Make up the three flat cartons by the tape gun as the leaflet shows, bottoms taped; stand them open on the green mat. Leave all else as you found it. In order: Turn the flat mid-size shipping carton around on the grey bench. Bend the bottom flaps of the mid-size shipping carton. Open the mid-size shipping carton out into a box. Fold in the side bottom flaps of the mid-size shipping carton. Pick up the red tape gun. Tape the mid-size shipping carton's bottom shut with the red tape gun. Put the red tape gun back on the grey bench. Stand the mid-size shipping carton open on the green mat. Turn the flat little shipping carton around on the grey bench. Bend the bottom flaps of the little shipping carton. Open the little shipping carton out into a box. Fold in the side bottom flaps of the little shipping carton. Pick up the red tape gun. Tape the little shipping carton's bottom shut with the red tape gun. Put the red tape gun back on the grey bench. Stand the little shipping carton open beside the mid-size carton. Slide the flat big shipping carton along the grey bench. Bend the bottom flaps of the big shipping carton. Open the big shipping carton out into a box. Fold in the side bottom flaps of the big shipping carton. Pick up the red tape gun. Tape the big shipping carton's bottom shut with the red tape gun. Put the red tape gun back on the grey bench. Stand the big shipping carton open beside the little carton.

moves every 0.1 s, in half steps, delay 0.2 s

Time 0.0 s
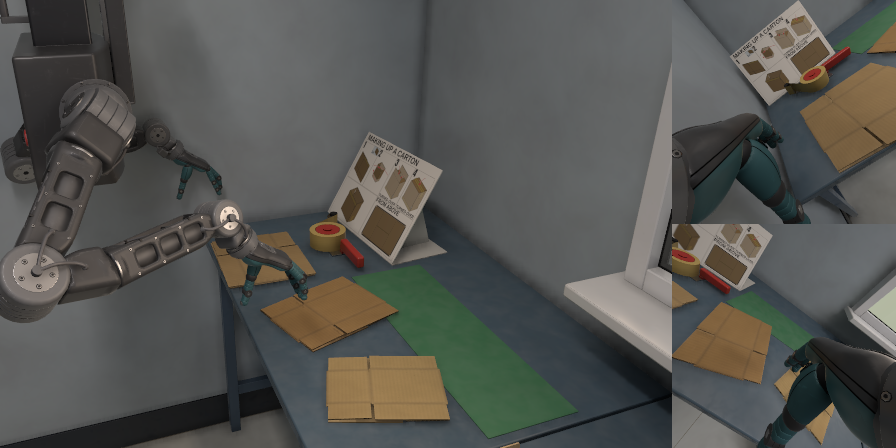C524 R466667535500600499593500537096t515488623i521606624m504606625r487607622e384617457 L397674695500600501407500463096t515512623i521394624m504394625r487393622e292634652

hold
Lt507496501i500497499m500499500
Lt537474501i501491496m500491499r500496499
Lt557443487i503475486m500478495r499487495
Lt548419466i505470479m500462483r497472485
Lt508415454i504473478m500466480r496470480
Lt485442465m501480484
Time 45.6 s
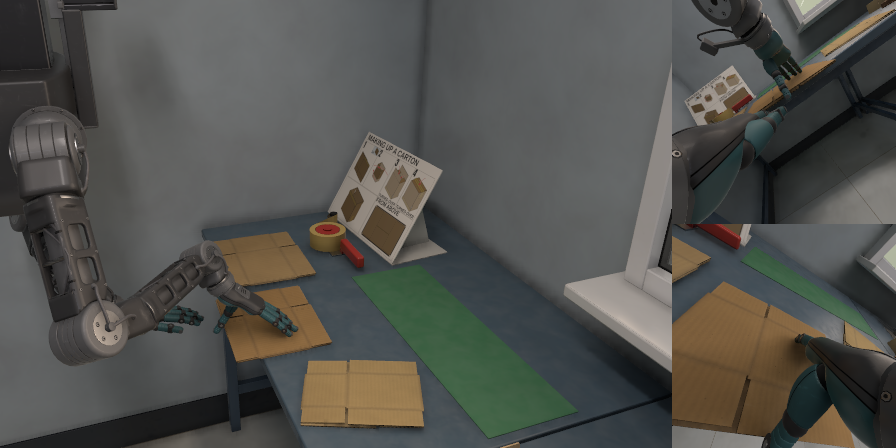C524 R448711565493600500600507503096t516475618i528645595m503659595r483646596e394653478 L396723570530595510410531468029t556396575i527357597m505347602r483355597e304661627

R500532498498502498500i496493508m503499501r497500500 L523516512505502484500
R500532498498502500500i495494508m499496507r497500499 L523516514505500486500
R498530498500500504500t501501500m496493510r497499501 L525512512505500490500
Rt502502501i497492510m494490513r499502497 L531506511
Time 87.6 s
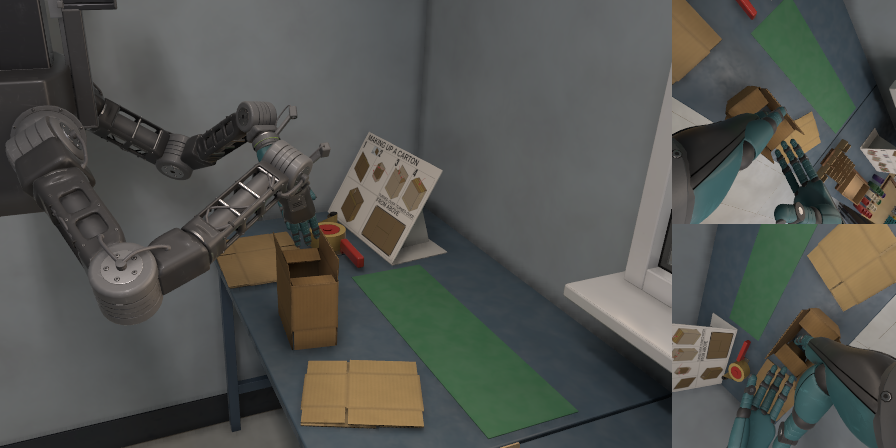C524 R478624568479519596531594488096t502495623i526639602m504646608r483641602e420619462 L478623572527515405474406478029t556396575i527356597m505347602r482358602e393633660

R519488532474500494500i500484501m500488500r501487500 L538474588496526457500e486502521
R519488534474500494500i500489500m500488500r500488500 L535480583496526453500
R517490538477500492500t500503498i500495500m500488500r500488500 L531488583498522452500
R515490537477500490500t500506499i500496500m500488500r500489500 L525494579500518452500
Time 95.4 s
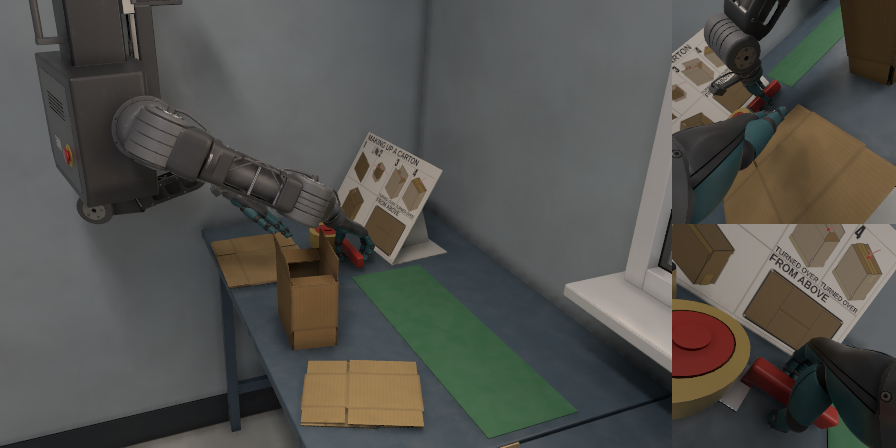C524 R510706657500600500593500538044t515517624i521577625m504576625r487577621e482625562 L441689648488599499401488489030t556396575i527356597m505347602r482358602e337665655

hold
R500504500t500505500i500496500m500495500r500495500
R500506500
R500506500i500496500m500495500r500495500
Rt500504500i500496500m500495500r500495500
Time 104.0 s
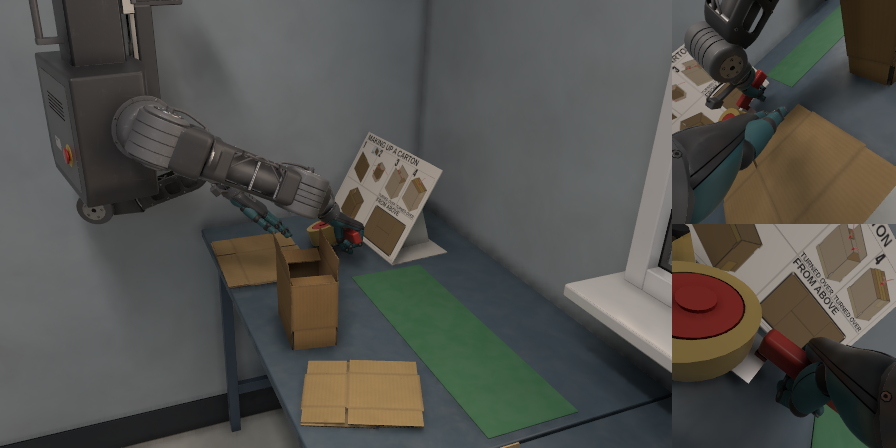C524 R509705657509598481589500546000t522553612i520538581m505533578r492526573e481623569 L441689648488599499401488489030t556396575i527356597m505347602r482358602e337665655

Rt509514494i499497492m500501495r500502497
Rt510520485i499497492m500501494r499501496
Rt509521484m500501494
Rm500501495
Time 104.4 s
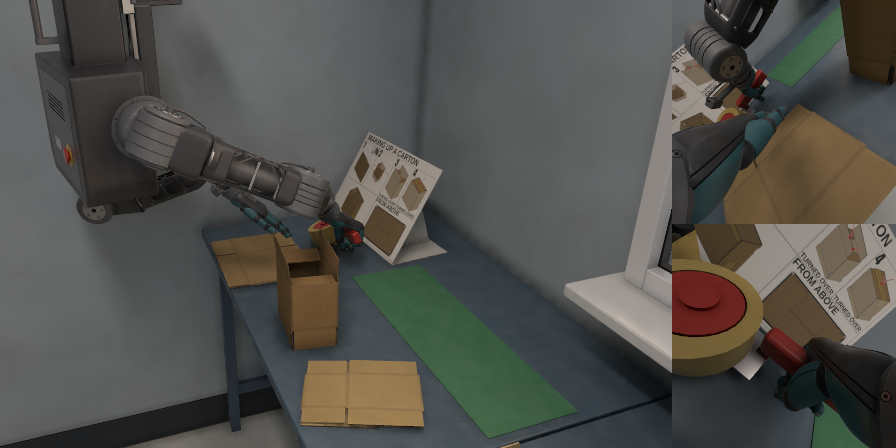C524 R509705657509598481589500546000t525557611i521540579m505533572r492527572e481623569 L441689648488599499401488489030t556396575i527356597m505347602r482358602e337665655

Rt505520484m500502496
Rt500519483m500503498
Rt497519483m500504499r500500498
Rt494518483i499498493m500505501
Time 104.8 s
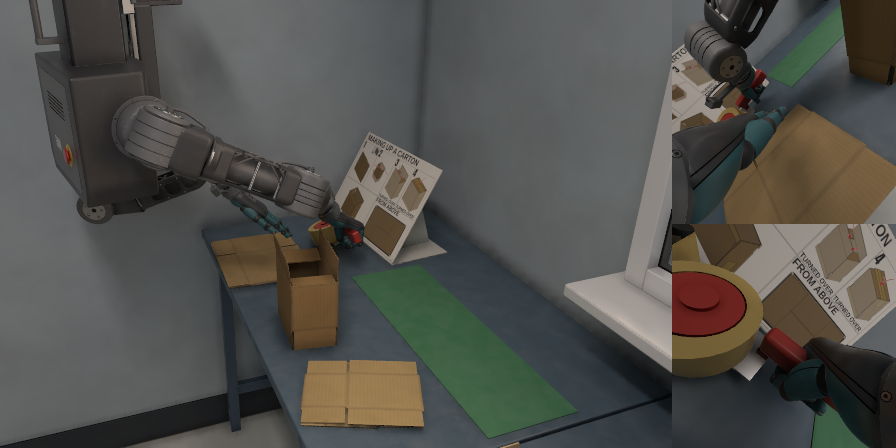C524 R509705657509598482589500546000t537570601i520538578m505534568r491528571e481623569 L441689648488599499401488489030t556396575i527356597m505347602r482358602e337665655

Rt494512489m500504499
Rt492515486
Rt492517482i499498493m500504499
hold
hold
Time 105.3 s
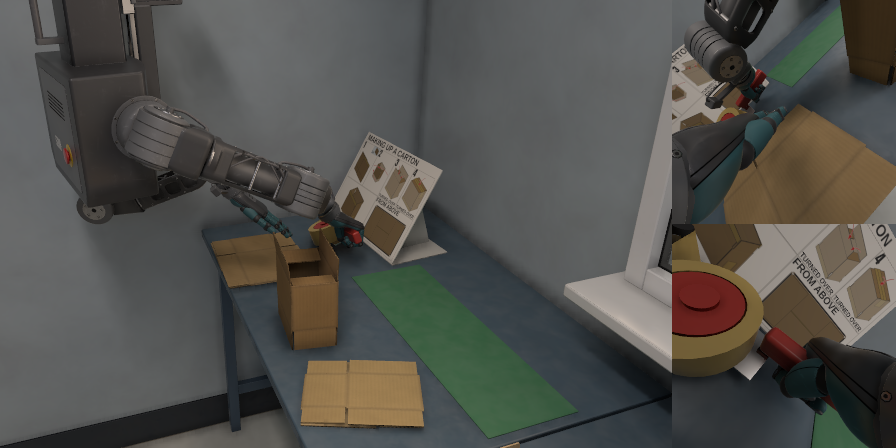C524 R509705657509598482589500546000t534574598i519539578m506535568r491529571e481623569 L441689648488599499401488489030t556396575i527356597m505347602r482358602e337665655

R489480494t494517482e512486491
R476458489
R469444487
R467434486
R473430482 L503498499
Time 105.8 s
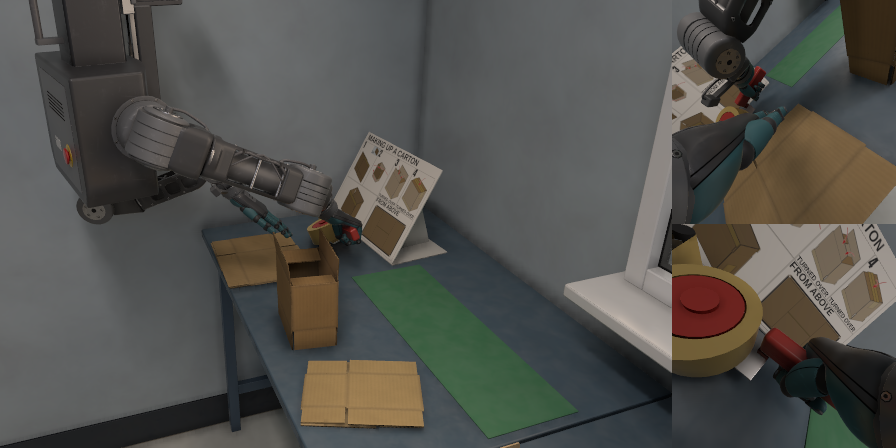C524 R507701655510598481589500546000t534574598i519539578m505535568r491529571e483621567 L441689648488599498401488489030t556396575i527356597m505347602r482358602e337665655

R481426476e525470466 L505496498
R496424475497496497500e526460469 L511492493501500498500
R513420475493490489500 L517488489500500494500
R534420476491484484500 L523482485501500492500
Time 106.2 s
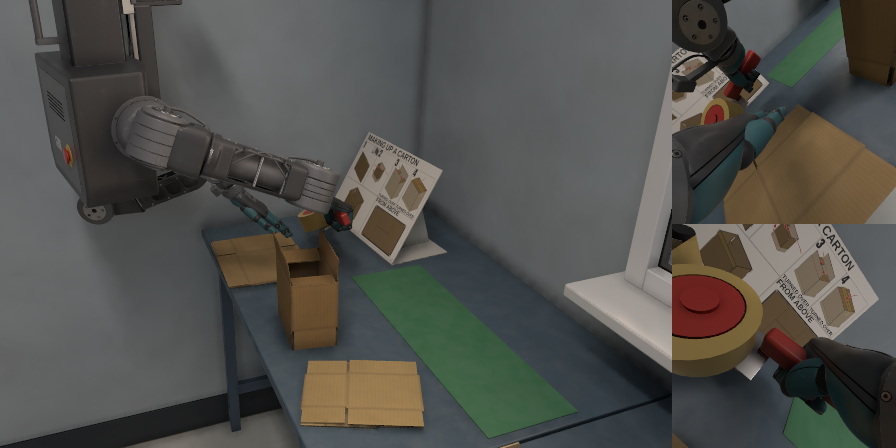C524 R501687651511598481589499546000t534574598i519539578m505536568r491529571e487616561 L441689648488599498401488489030t556396575i527356597m505347602r482358602e338665655

R550420473488480481500 L528478480501500492500e521500507
R560420471484478479500 L533476480502498490500e526498522
R562420469484476479500 L533476480502498490500e525498518
R561422467484474479500 L531476479502500490500e528498517
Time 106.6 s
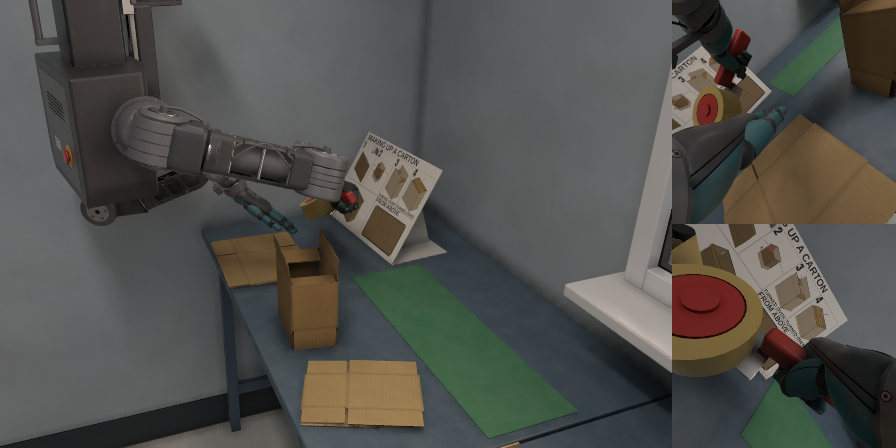C524 R508671645525594475583493556000t534574598i519539578m505536568r491529571e492606555 L446685645493600499401493489030t556396575i527356597m505347602r482358602e341665654

R559422462484474479500 L532476477502500490500e530496522
R555422458482472481500 L531476479502500490500e529498513
R552420457482470481500 L531474479502500490500e528500499
R550420450482470481500 L532474477500500489500e530498506
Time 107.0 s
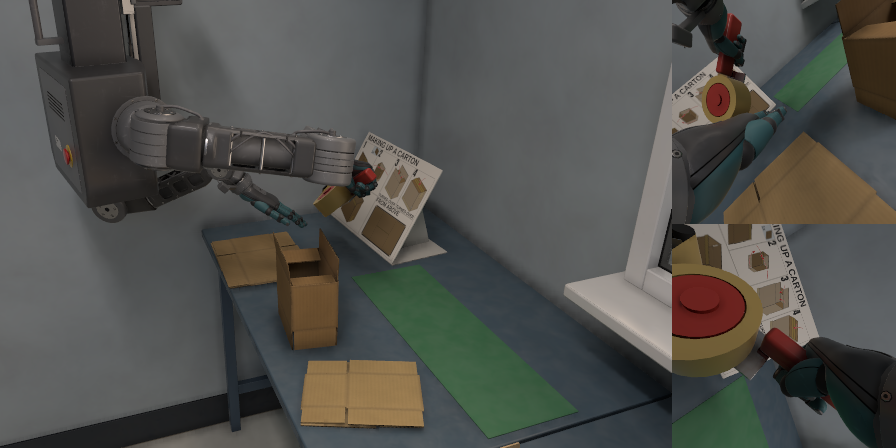C524 R521654637545584469569489571000t534574598i519539578m505536568r491529571e496595546 L453680640500600500401501488030t556396575i527356597m505347602r482358602e347665659

R547420447482468481500 L531476479499500491500e532492522
R545422446482466481500 L530476481501500492500e536490530
R542422443482464481500 L531476479502498490500e535490526
R540422438482464481500 L532476477502498490500e534492512
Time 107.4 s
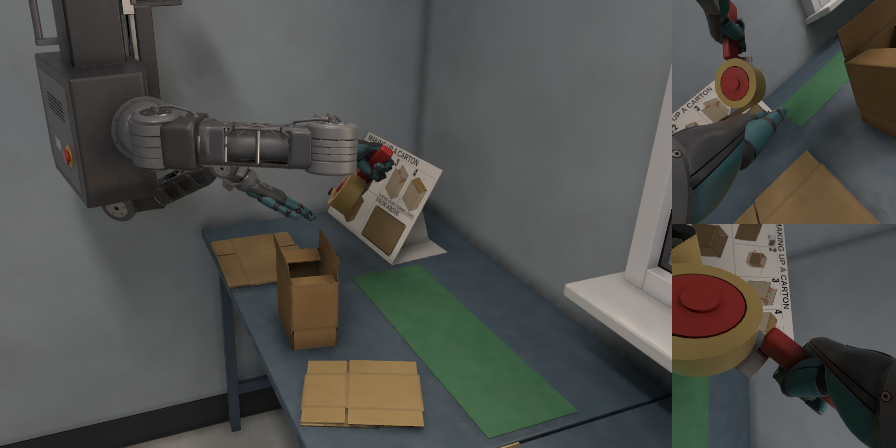C524 R533637627565570470549491587000t534574598i519539578m505536568r491529571e496585531 L460675636508600501401508488030t556396575i527356597m505347602r482358602e353664661

R538424435482464479500 L532474476502500490500e536490511
R536424435484462479500 L534474476502500490500e539488514
R535424434484462479500 L536474477502500490500e538490505
R533424431487462478500 L539470474500500487500e536494490
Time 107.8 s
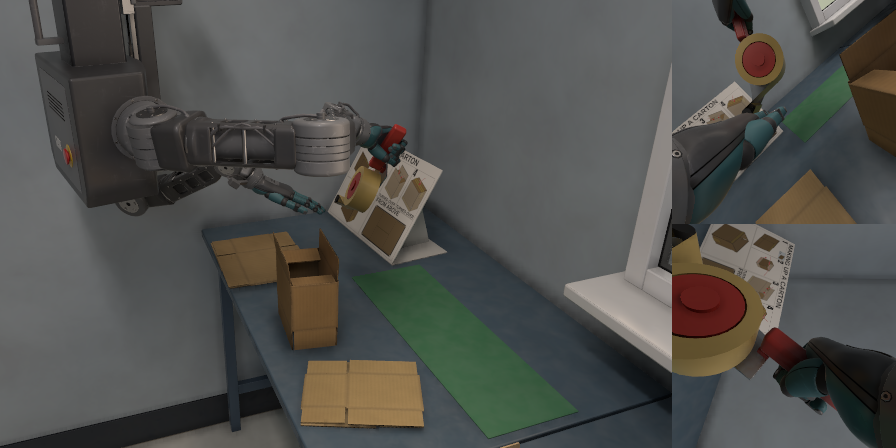C524 R542620615583553481523499597000t534574598i519539578m505536568r491529571e491579511 L467669631515599502402515488030t556396575i527356597m505347602r482358602e361662665

R533426427492464476500 L543468471500500487500e537496481
R531426426497464473500 L546464468501498485500
R532426429502466471500 L551460465502498484500
R533428427508470467500 L559454462502500482500
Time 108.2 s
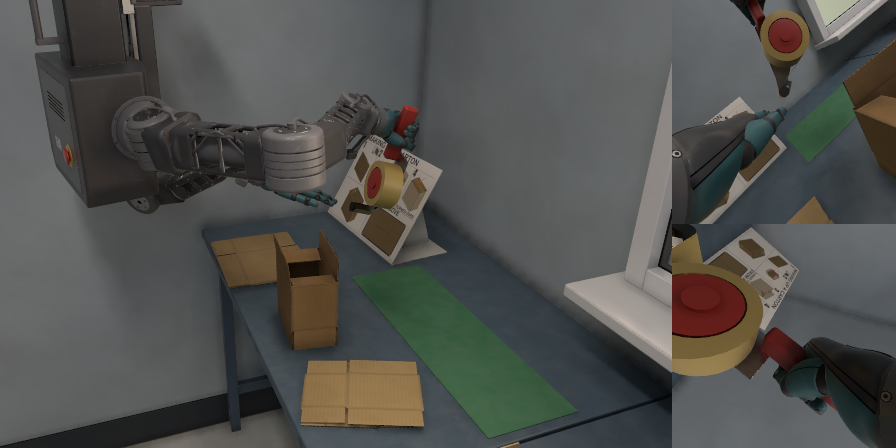C524 R550603601594535501496507600000t534574598i519539578m506536568r491529571e480578490 L475663626523597503403523488030t556396575i527356597m505347602r482358602e370660664

R531434432513476464500 L559456462503500480500
R520458456511486476500 L537470473
hold
L501500503501500498500
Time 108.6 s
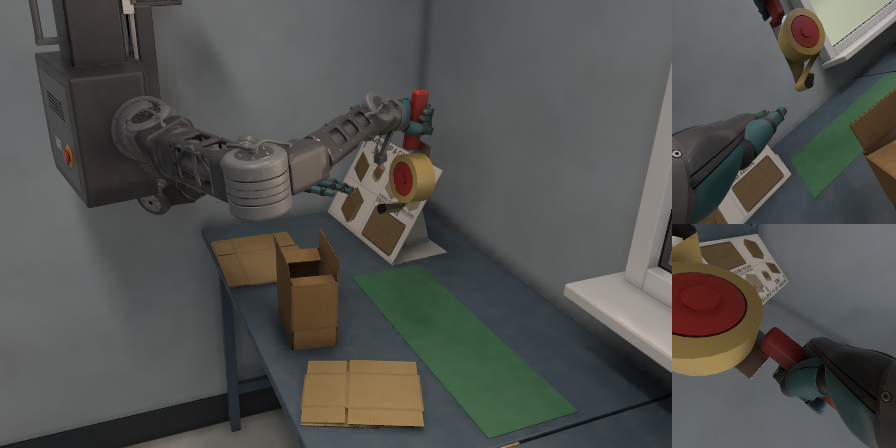C524 R557587586597511523477506597000t534575598i519539578m506536568r491529571e468583477 L487654618535594505407535487030t556396575i527356597m505347602r482358602e379658657

hold
hold
hold
hold
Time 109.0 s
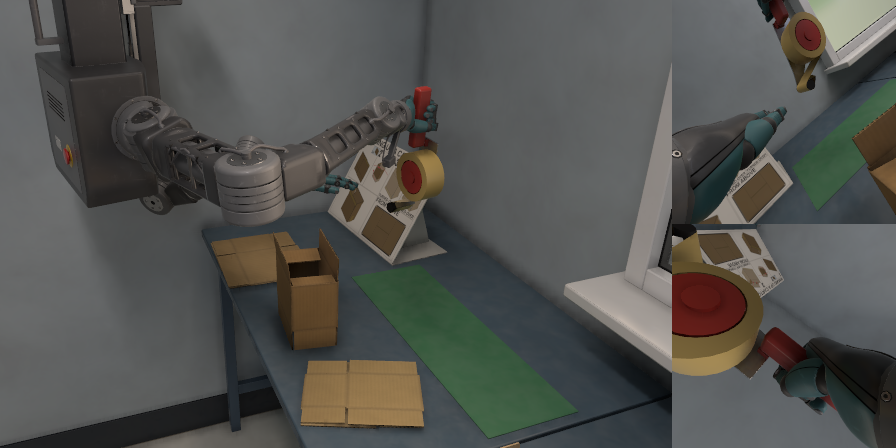C524 R558585585597506525475505597000t534575598i519539578m506536568r491529571e466584476 L489653617537593505408538487030t556396575i527356597m505347602r482358602e380658656

R499500502497500501500
R501500503
hold
hold
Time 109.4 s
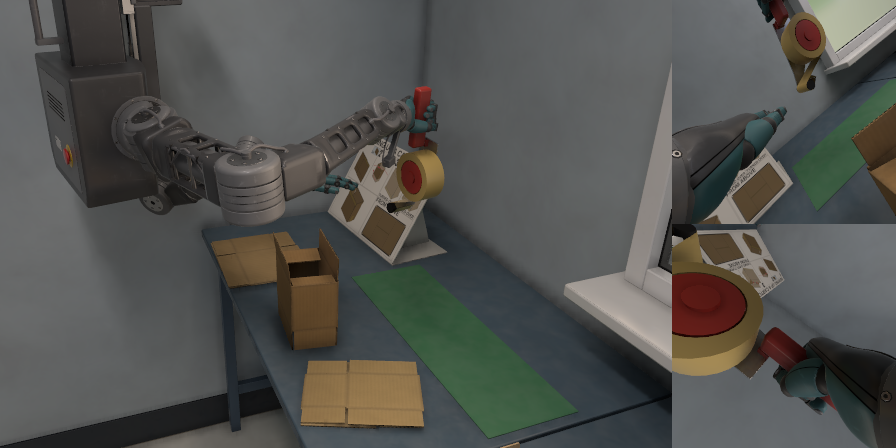C524 R557586585597506525475506597000t534575598i519539578m506536568r491529571e466584476 L489653617537593505408538487030t556396575i527356597m505347602r482358602e380658656

hold
B499500499
B492502493
B479505483
B464507471
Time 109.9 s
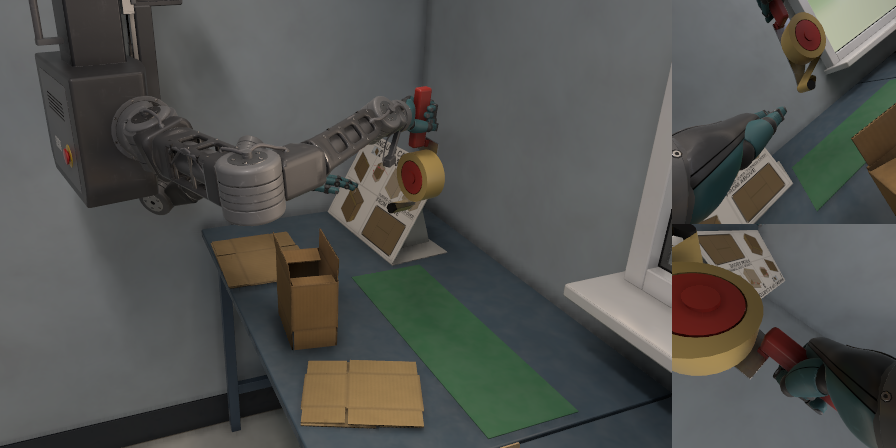C524 R558585585597506525475506597000t534575598i519539578m506536568r491529571e466584476 L489653617537593505408538488030t556396575i527356597m505347602r482358602e380658656

B452509461
B444509454
B441508452
B443506453
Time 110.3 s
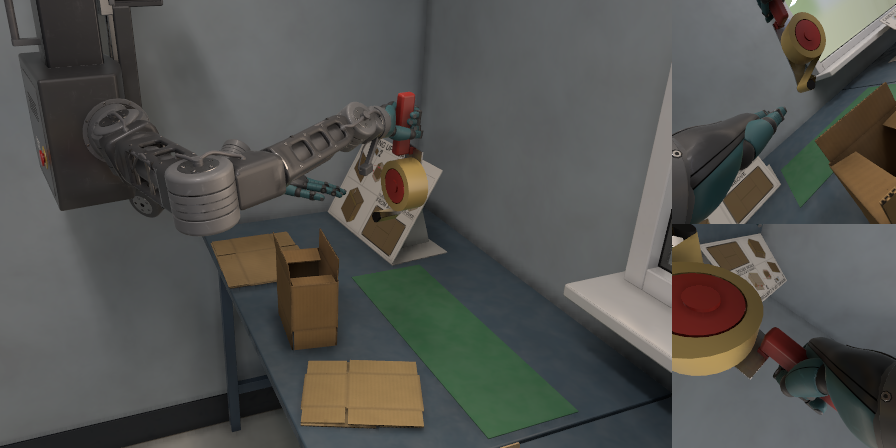C524 R545585565598506517482506598000t534575598i519539578m506536568r491529571e445584464 L479653603537593502407538495030t556396575i527356597m505347602r482358602e373658651

B449503458
L504498501 B459500466
B473499477
B488500490
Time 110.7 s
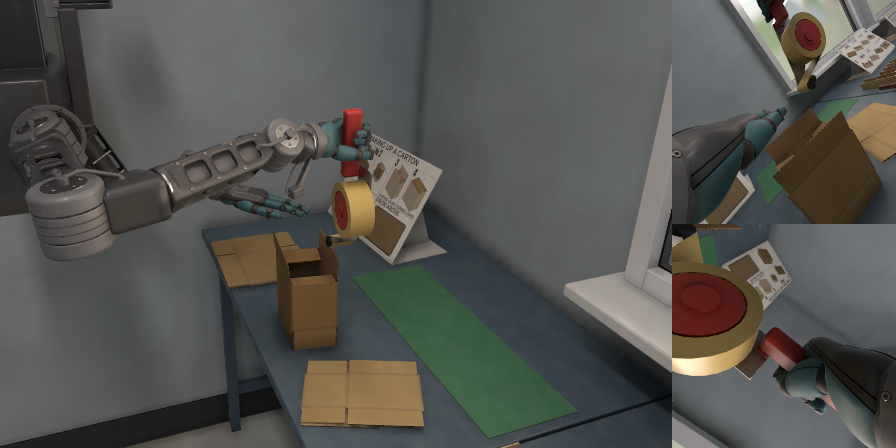C524 R517586531600507504496506600000t534575598i519539578m506536569r491529571e406584445 L457653577537593497408537507030t556396575i527356597m505347602r482358602e360658639

hold
hold
hold
hold
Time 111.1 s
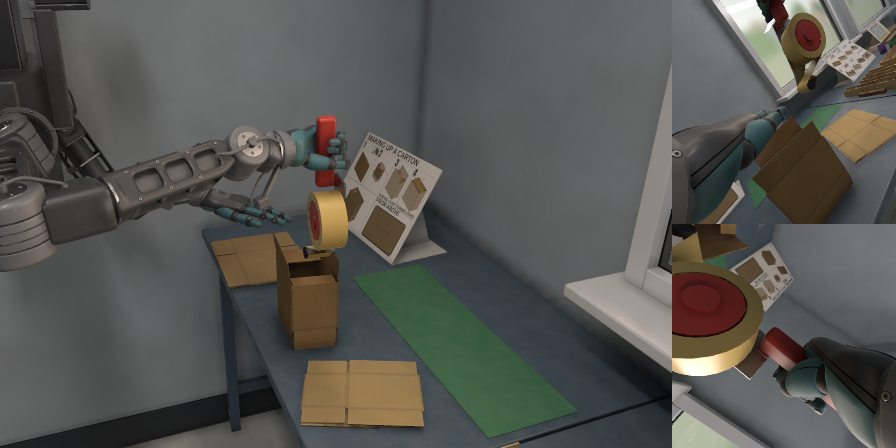C524 R509586522600507500500506600000t534575598i519539578m506536569r491529571e393584439 L451653570537593496408538511030t556396575i527356597m505347602r482358602e356658636

hold
hold
hold
hold
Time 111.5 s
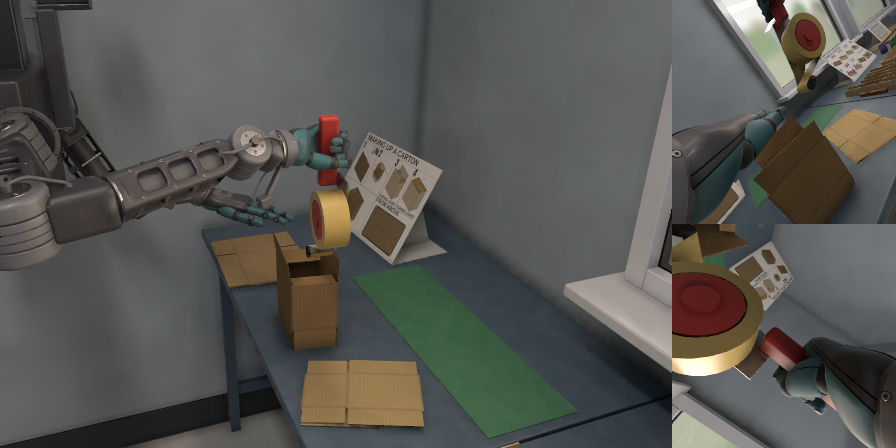C524 R510586522600506500500506600000t534575598i519539578m506536569r491529571e394584439 L451653570537593495408538511030t556396575i527356597m505347602r482358602e356658636

hold
hold
R500526500 L500508498
R500554500 L498518498
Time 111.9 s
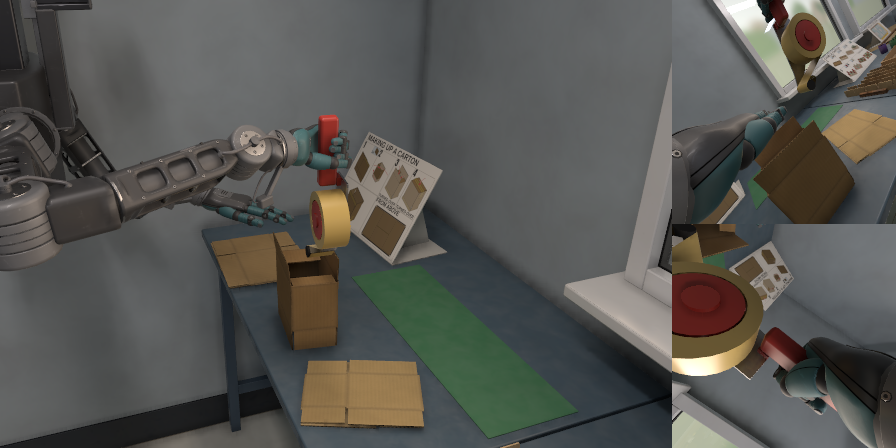C524 R510586522600506500500506600000t534575598i519539578m506536569r491529571e394584439 L451653570537593495408538511030t556396575i527356597m505347602r482358602e356658636

R500568502 L496522498
R500560504500502502500 L498518498
R502556502 L500516496
R502558502 L498516496
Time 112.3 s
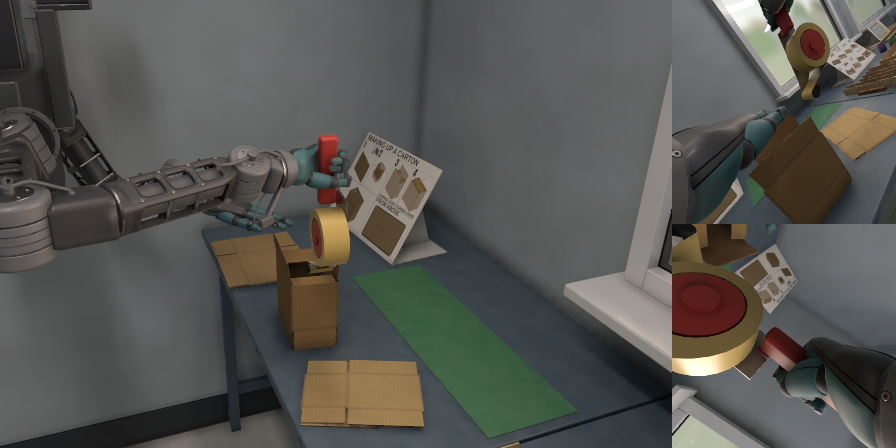C524 R509596521600507500500506600000t534575598i519539578m506536569r491529571e393585439 L451656569537593495408538511030t556396575i527356597m505347602r482358602e355658636

R500562502 L498518498
R500566502498502502500 L498520498
R502568500 L498522498
R502560498 L498524498
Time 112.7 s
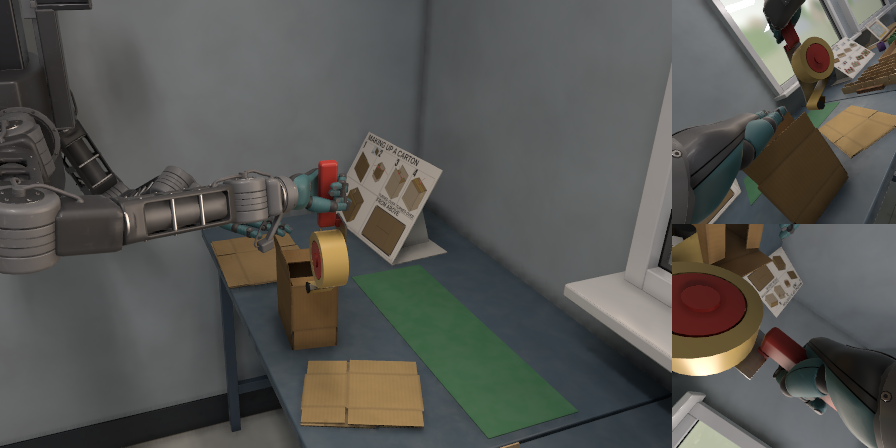C524 R509608522600507499501506600000t534575598i519539578m506536569r491529571e394586440 L451660569537593495408538511030t556396575i527356597m505347602r482358602e353659636

R500546498 L498526498
R502524498 L498530498
R502508498 L502530498
L514524503
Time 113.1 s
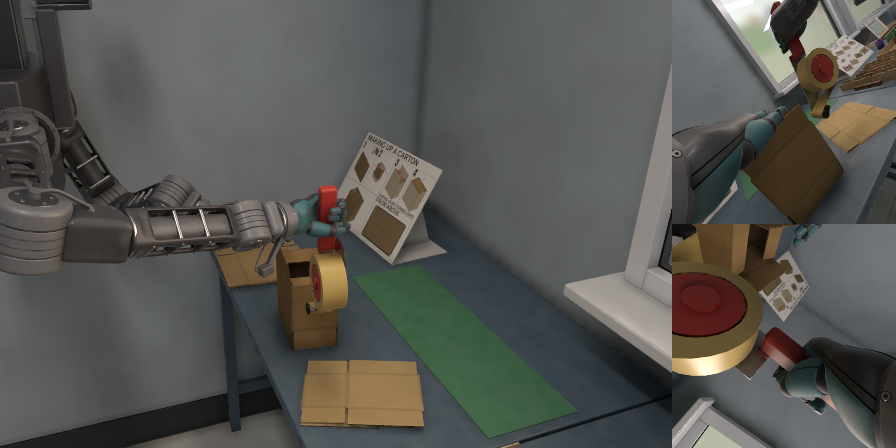C524 R509620522600507498501507600000t534575598i519539578m506536569r491529571e397587441 L450665568537593495408538511030t556396575i527356597m505347602r482358602e351660636

L524518506r500497496
L531518509
L533516509r500498497
L535518511i500501502r500498497e522490504
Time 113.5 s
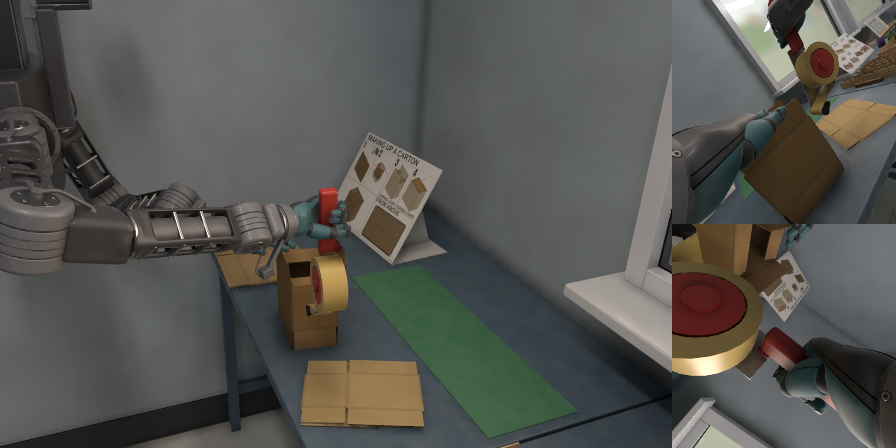C524 R509620522600507498501507600000t534575598i519539578m506536569r491529571e397587441 L453670569538592495408538511030t556396575i527356596m505347602r482356599e351660637

L533522511r500498496e520492504
L529534511i500502502r500499496e514494501
L523544508i499503503
L514552505r500501499
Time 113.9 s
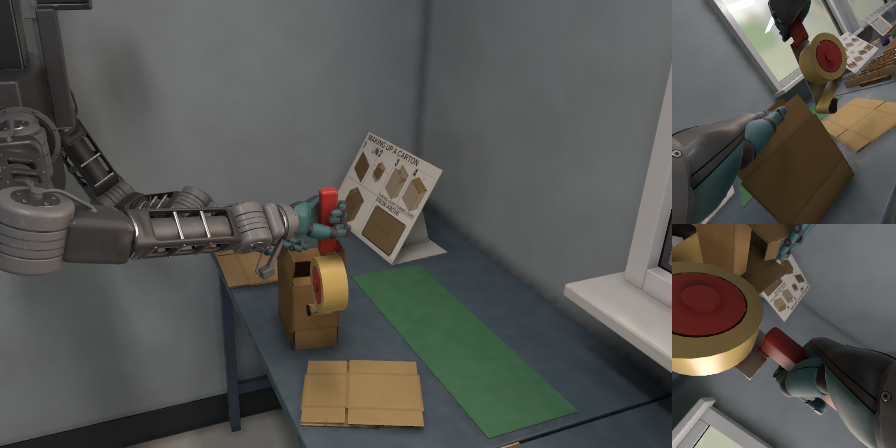C524 R510620522600507498501507600000t534575598i519539578m506536569r491529571e397587441 L461671571540592495409540511031t556396575i527353593m505347602r483355597e354659637

L505560507i500506507r500501501
L500546504i501506508r500500502
Li501506506
Lm498500500
